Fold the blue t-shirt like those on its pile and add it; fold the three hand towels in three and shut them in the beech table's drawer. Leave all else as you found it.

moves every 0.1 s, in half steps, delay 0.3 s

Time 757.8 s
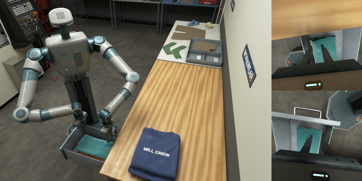C540 R393792479500600500533500594039e312715455 L447792460500600499468499405039e494697527

R500410509 L499410511
R504412515e521456479 L502412514
R506416519e528456480 L506416519
R506420523 L507420521
R506430523 L507430521
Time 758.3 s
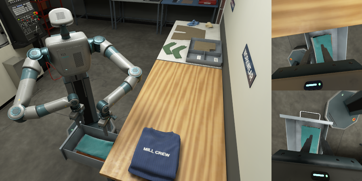C540 R392772479500600500533500594039e313706450 L446772461500600499468499405039e498686526

R505440521 L505440521
R504458515 L504458515
R502472510 L501472512
L501484507
R500492504
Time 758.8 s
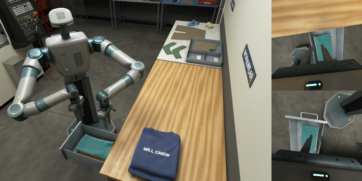C540 R394756483500600500533500595039e318698446 L448756464500600499468499405039e503677529

hold
hold
hold
R493500501499500497500 L502498505
R487500500 L504496511500498500503
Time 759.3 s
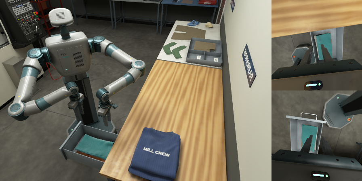C540 R394752484500600500533500594039e320697446 L448752466500600499468499405039e504675529

R474504498498500495500 L508494520500494500500
R465506498497500492497 L513490529500490500500
R450512498495500487500 L520488541500486500500
R441514498495500484496 L524486550500484500500
R435518497494500481500 L528484556500482500500
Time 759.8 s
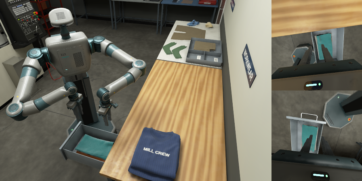C540 R392753484502600499533500595039e317697446 L449752467500600500469499405042e505675530

R434522494494500481500 L529484559500480500504e535486546
R436528493494500481500 L531484560502480501500
R439530492494500481495 L531486560503480499504
R445532493494500481500 L531486560503480499500
R448534492494500481497 L531484560500480500500
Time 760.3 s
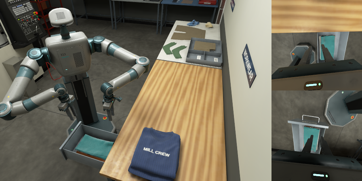C540 R379757483514599495533500594032e297699449 L454749478500600499482499402046e512674539

R453536492492500480500 L531484560500480500500
R455538491493500479496 L530484562500480500503
R458542490491500478500 L530484562502480501500
R459546489492500476496 L531484560502480501500
R461552488490500475500 L531484560502480501500
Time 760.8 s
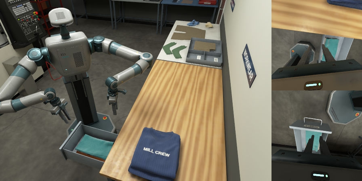C540 R368764481528596491533500595020e272700458 L461746490500600499496499400050e519672550

R462556486490500475496 L531486560500480500503
R466560488490500475500 L531484560500482500500
R470562489491500473497 L531484560500482500500
R478562491491500473500 L531484560503480499500
R485562490491500473500 L531486560503480499503
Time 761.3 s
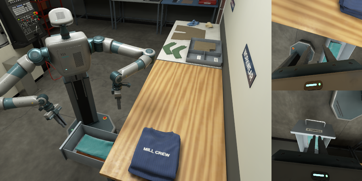C540 R360775478544589485533500594012e251699472 L467743502500600499511499401053e525670563

R494560490490500475500 L529486559503480499500
R500560491491500473492 L531486560500480500500
R505558494491500473500 L531484560500480500500
R509558495491500473500 L531484560500480500503
R513554495492500476500e501554543 L529484559502480501500
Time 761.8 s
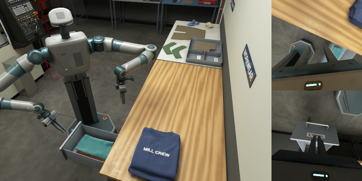C540 R357788475559578480533500595000e240699483 L474740514500600500525500403056e529668577

R516548495494500481500 L528486556502482501500
R524540492495500488500 L526486551500484500500
R529530492 L522490542500486500500
R527520491 L516492530500490500500
R521512495 L510494521
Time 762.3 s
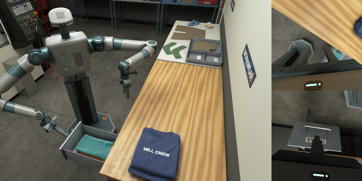C540 R359800474572565476532499595000e239709491 L480737526500600500539500408059e531666593

R511506496
L501496507501498498500
hold
L499498502
hold
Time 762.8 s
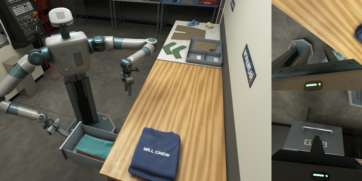C540 R364804472573564475532500595000e243715492 L483736531500600500544500410059e531665601

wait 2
R503498499
R508498497
R511500496
R513500497
R513500497
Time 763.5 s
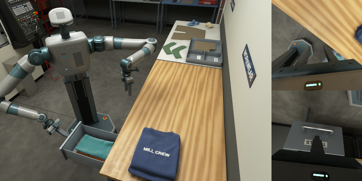C540 R364804472573564475532500595000e243715492 L483736532501600500544500410059e531665601

R515498496
R518498495
R523498494
R531498491
R537498489
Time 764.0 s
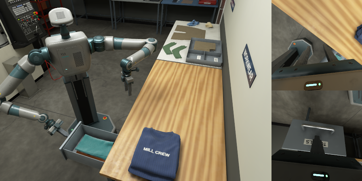C540 R367804471572564475532500595000e246717490 L483736532501600500544500410059e531665601

R543498485
R547496485
R554496482
R558496482
R561496481
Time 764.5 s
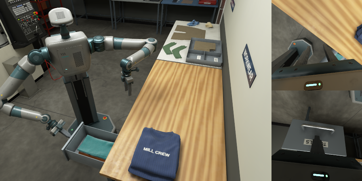C540 R372804469572565475532500595000e249719488 L483736531501600500544500410059e531665601

R563496480
R564496478
R566496479
R566496479e559514467
R566496479e561514467
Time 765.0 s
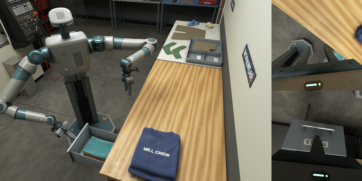C540 R385804465572565475532500595000e261723481 L483736531501600500544500410059e531665601

R564496478
R564496478
R564496478
R566496479
R567496477
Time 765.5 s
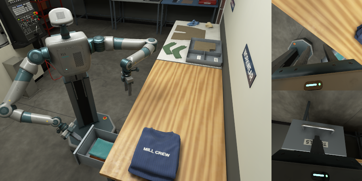C540 R396804461572565475532500595000e270726476 L483736531501600500544500410059e531665601

R564496478
R564496478
R564496478
R564496478
R564496478
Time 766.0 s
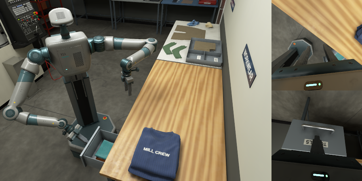C540 R409804456572565475532500595000e282728472 L483736532501600500544500410059e531665601

R564496478
R564496478
R564496478
R564496478e567494482
R562496479
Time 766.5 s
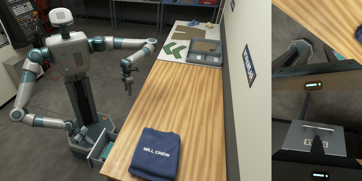C540 R424804452572565475532500595000e297729467 L483736532501600500544500410059e531665601

R558496482
R551496483
R546496485
R540496486
R537496487
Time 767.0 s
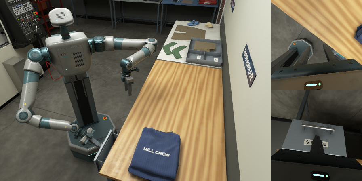C540 R436804447572565475532500595000e310728464 L483736532501600500544500410059e531665601

R535496488
R529496490
R526496493
R521496493
R519496494
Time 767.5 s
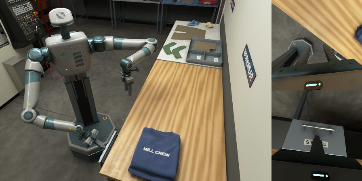C540 R444804445572565475532500595000e316728464 L483736532501600500544500410059e531665601

R516496495
R511496496
hold
hold
hold
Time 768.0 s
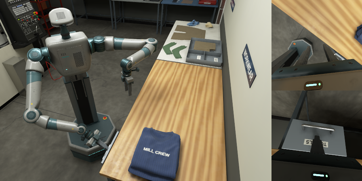C540 R448804443572565475532500595000e321727463 L483736532501600500544500410059e531665601

hold
R504494500501500498500
R508494497
R511492496
R513494495
R513494497
R513496497
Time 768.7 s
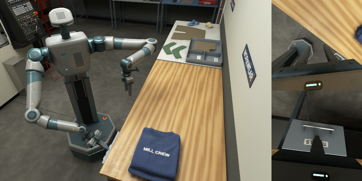C540 R450804443572565476532500595000e323727463 L483736532500600500544500410059e531665601

R511496496
R511496496
R511496496
R511496496
R513496497
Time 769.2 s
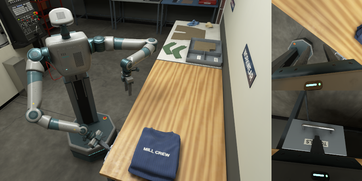C540 R452804442572565476532500595000e325727463 L483736532501600500544500410059e531665601

R513496497
R513496497
R513496497
R511496496
R511496496
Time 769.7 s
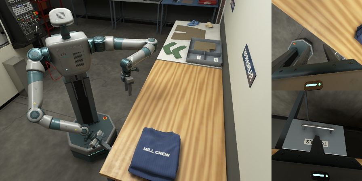C540 R455804441572565476532500595000e328726463 L483736532501600500544500410059e531665601

R511496496
R513496497
R513496495
R497498501
hold
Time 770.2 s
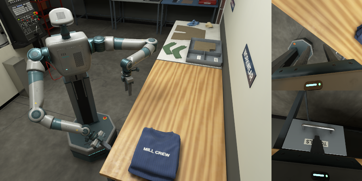C540 R456804440572565476532500595000e330726463 L483736532501600500544500410059e531665601

hold
R497498501
hold
hold
R492496503
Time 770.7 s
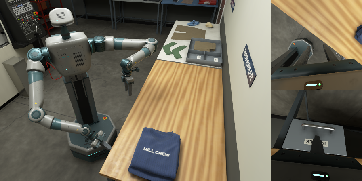C540 R456804440572564476532500595000e330726463 L484736532500600500544500410059e531665601

R483494507499500497510
R465490512498502499508
R448486519500502500513
R431476522501500503500
R420468527502500505514
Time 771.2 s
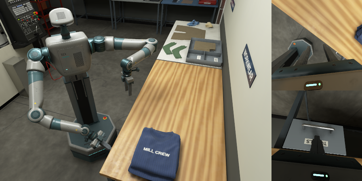C540 R455803441573564476532500595010e328726463 L484736532500600500544500410059e531665601

R415456527505500513500
R414446525507500521510
R416434521509500527500e463408439
R418428517510498529511e470398438
R416422517512498530500
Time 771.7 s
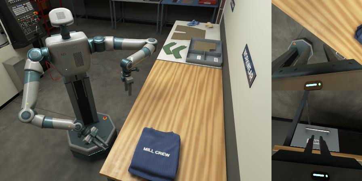C540 R440798446570568475533500594034e314725461 L483736532500600500544500410059e531665601

R414420516512498530506
R412424517512498530500
R412428519510496529503
R412430519509494527500
R411432518506490525500
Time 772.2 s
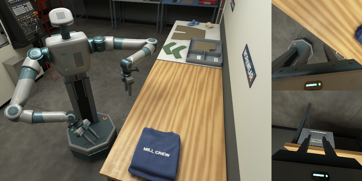C540 R423782449555582481533500594051e306706450 L483736532500600500544500410059e531665601

R408434519506490523500e460420482
R407434521505488522505
R407434521505488522500
R407436521505488522500
R407438521506490523500
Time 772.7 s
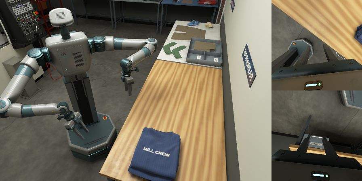C540 R405768453540591487528501596059e297690445 L483736532500600500544500410059e531665601

R405438520506490523504
R405438520506490523500
R403438521506488523503
R402440523505488522500e457438510
R402440523505488522500
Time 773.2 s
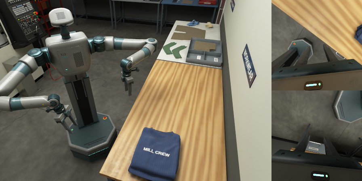C540 R385755457526596493520502598063e287676444 L483736532500600500544500410059e531665601

R403442521505490522500
R405444520505490522504
R415452518505492521500
R428460516505492518500
R446472511503494513500
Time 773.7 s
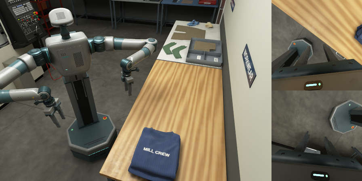C540 R363742461510599497511501599070e274662448 L483736532500600500544500410059e531665601

R465480507502496510500
R480490504
R492494503
hold
hold
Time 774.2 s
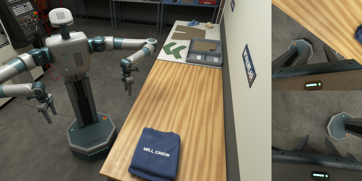C540 R353736464502600500507500600070e268658451 L483736532501600500544500410059e531665601

hold
hold
hold
hold
hold
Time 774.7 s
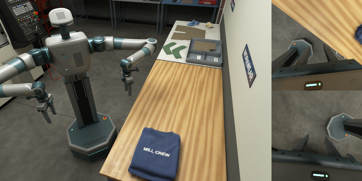C540 R352736464501600500507500600070e269658450 L483736531501600500544500410059e531665601

hold
hold
hold
hold
hold
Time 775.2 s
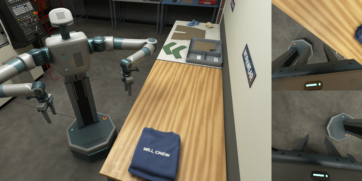C540 R352736464501600500507500600070e269658450 L483736531501600500544500410059e531665601

done
